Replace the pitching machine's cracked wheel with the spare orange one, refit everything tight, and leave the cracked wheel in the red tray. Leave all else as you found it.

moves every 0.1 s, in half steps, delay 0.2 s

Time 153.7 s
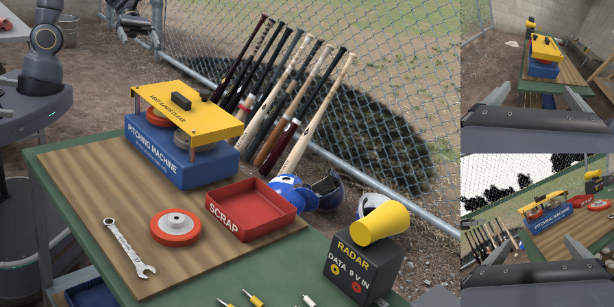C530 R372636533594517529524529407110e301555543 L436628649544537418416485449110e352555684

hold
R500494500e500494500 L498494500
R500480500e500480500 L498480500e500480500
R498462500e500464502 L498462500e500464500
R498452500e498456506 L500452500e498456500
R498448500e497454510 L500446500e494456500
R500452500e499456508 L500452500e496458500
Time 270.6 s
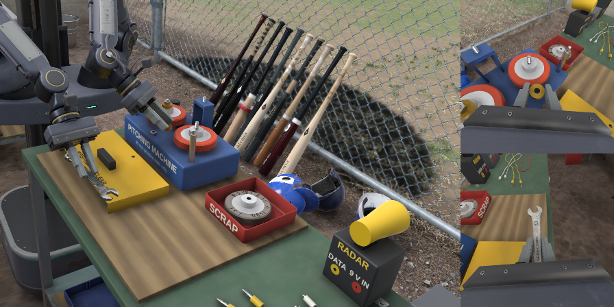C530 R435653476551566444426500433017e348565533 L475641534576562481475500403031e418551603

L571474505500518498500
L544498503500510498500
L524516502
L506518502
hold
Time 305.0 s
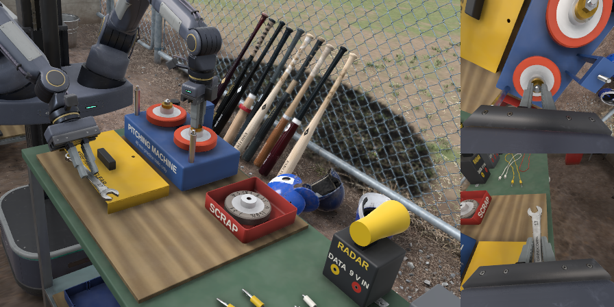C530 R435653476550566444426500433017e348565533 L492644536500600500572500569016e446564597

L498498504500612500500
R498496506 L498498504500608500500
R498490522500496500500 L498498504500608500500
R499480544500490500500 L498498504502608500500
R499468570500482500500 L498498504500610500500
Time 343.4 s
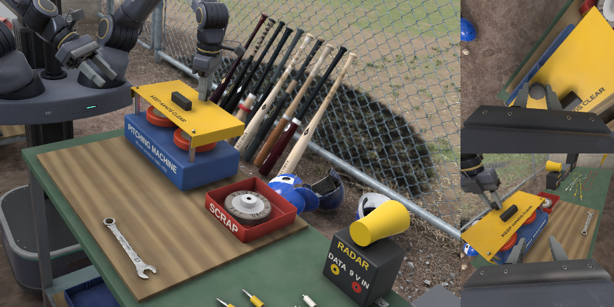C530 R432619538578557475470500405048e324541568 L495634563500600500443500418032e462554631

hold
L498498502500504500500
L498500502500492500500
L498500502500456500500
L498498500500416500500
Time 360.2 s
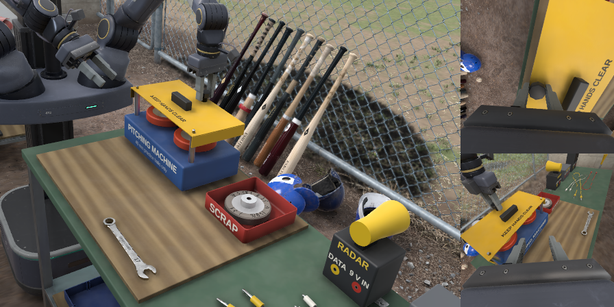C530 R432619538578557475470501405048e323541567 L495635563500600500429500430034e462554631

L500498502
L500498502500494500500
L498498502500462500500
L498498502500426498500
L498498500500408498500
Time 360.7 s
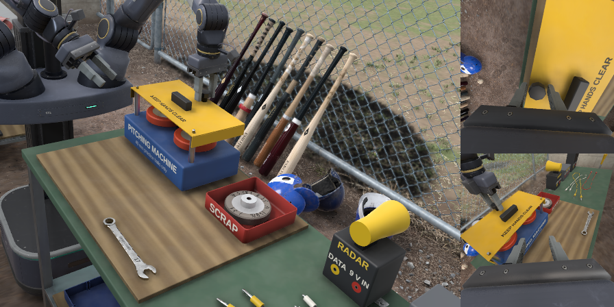C530 R432619538578557475470500405048e323541567 L495635563500600500442500418042e462554631

L498498500500406500500
L498498500500406500500
L498498502500412500500
L498498502500444500500
hold
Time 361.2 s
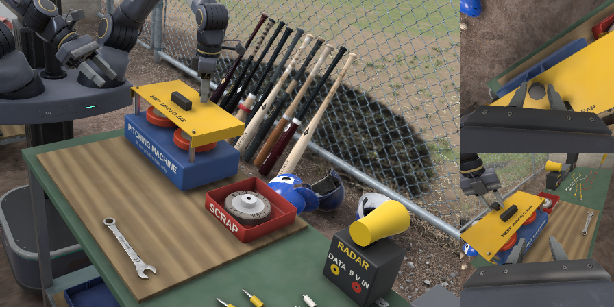C530 R432619538578557475470500405048e323541567 L495635563500600500515500401042e459553628

hold
L500498500500500500460
L500498500500500500460
L498498502500500500460
hold
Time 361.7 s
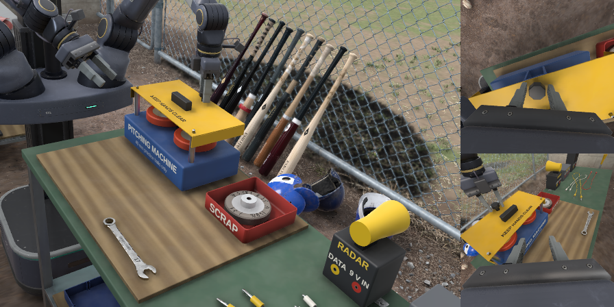C530 R432619538578557475470500405048e323541567 L495635563500600500524501403042e459553628

hold
L498498502500500498467
hold
hold
hold
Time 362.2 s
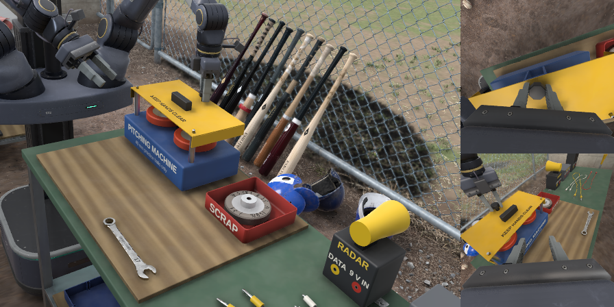C530 R432619538578557475470500405048e323541567 L495635563500600501524500403032e458552628

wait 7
L498500502500538500500
L498500502500578500500
L498500502500598502500
L498500502500600502500
L498500502500602500500
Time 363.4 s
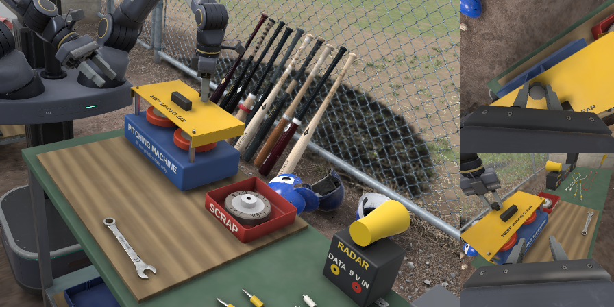C530 R432619538578557475470500405048e323541567 L495635563500600500483500401033e460553630

L498500502500596500500
L498500504500562500500
L498500504500528500500
hold
hold
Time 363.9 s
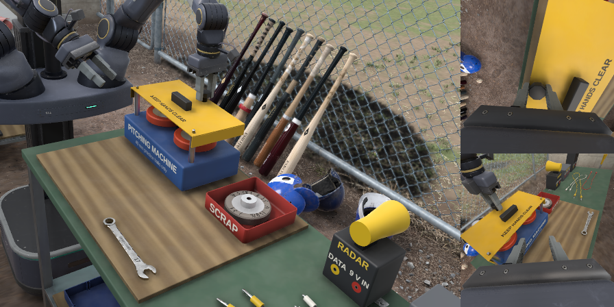C530 R432619537578557475470501405048e323541567 L495635563500600500429500429032e463555632

L498500502500504500528
hold
hold
hold
hold
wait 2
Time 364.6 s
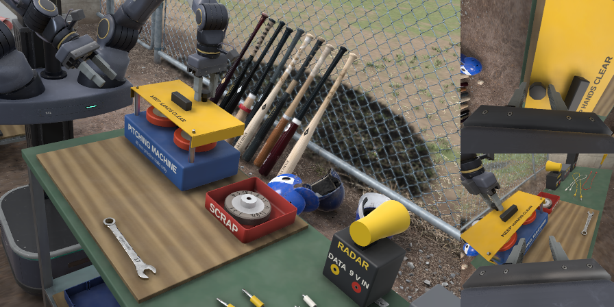C530 R432619538578557475470500405048e323541567 L495635563500600500428500430059e463555632

hold
L498494502
L498474502
L500450504
L507434512498500496500
L514432521493500490500
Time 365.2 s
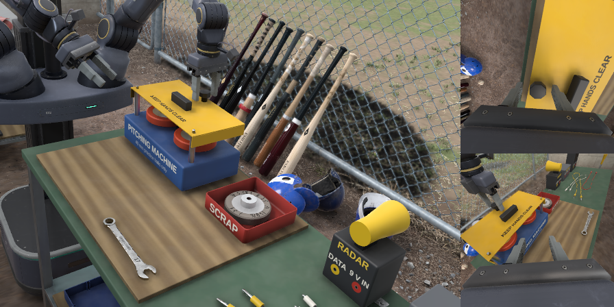C530 R432619538578557475470500405048e323541567 L495632563500600500428500431060e462554633

L520444523483498481500
L522458520472496472500
L522470520467496468500
L524472520467498466500
L524474520467496466500
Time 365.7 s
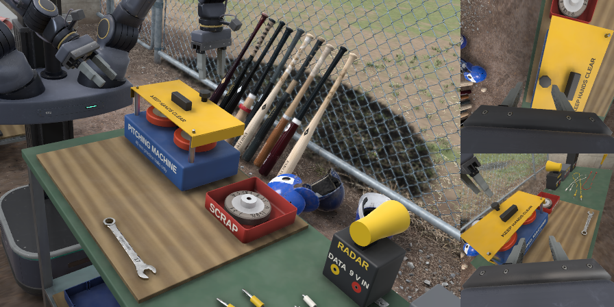C530 R432619538578557475470500405048e323541567 L500617568519596482429501429060e453546648

L524474522467496466500
L524474524470498470500
L524472524470498470500
L520474523476498478500
L514478521483498483500
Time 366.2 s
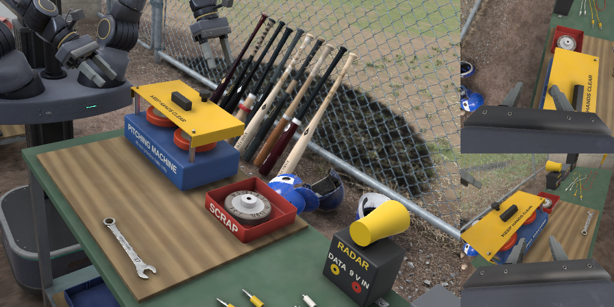C530 R432619538578557475470501405048e324541567 L506611574543580459431501427060e441542663

L509488513491500491500
hold
L498498500500500500500
hold
hold
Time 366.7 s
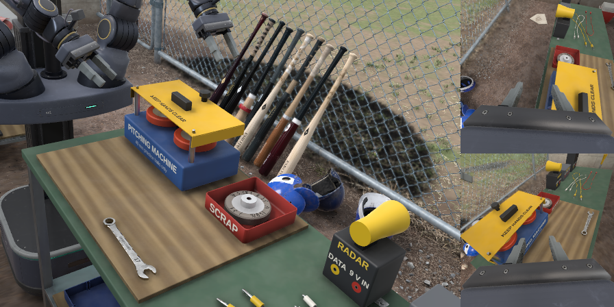C530 R432619538578557475470500405048e324541567 L509608577552571452432500427060e438541667

hold
hold
hold
hold
hold
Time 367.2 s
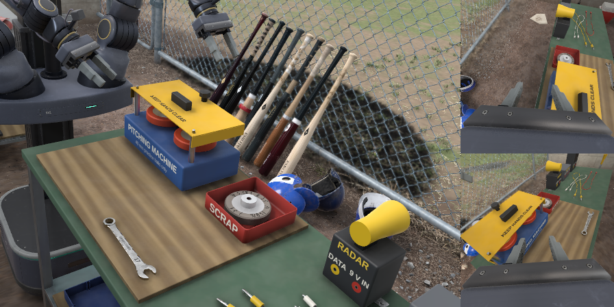C530 R432619538578557475470500405048e324541567 L509608577552571452432500427060e437541667

hold
hold
hold
hold
hold
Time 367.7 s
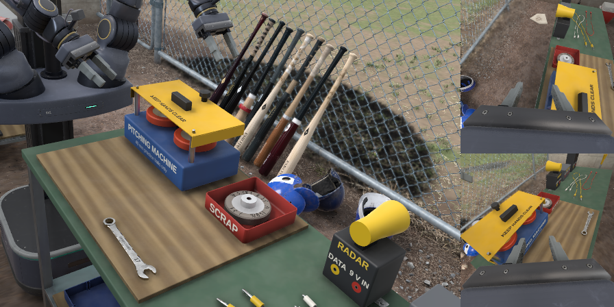C530 R432619538578557475470500405048e324541567 L509608577552571452432500427060e438541667

done
